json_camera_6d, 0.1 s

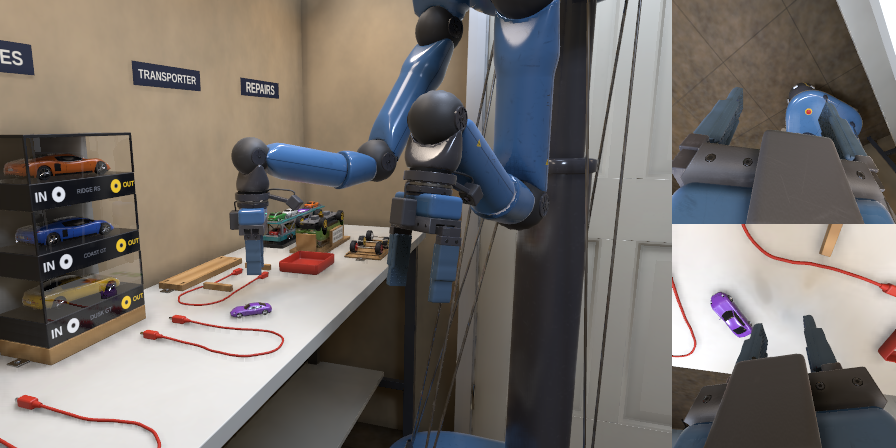R -166 85 1065, 1 98 19, -6 -19 98, 46. L 110 82 699, -11 99 6, -41 -10 91, 94. Base. Camera 356, -1 -98 -19
{"right": {"position": [-0.166, 0.085, 1.065], "rotation": [-0.998, 0.023, -0.053, -0.056, -0.190, 0.980], "gripper": 0.046}, "left": {"position": [0.110, 0.082, 0.699], "rotation": [-0.905, -0.076, -0.418, -0.411, -0.096, 0.907], "gripper": 0.094}, "base": [0.000, 0.000, 0.000]}

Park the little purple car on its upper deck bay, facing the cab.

{"right": {"position": [-0.166, 0.101, 1.014], "rotation": [-0.970, 0.055, -0.235, -0.242, -0.175, 0.954], "gripper": 0.046}, "left": {"position": [0.110, 0.082, 0.699], "rotation": [-0.905, -0.076, -0.418, -0.411, -0.097, 0.907], "gripper": 0.094}, "base": [0.000, 0.000, 0.000]}
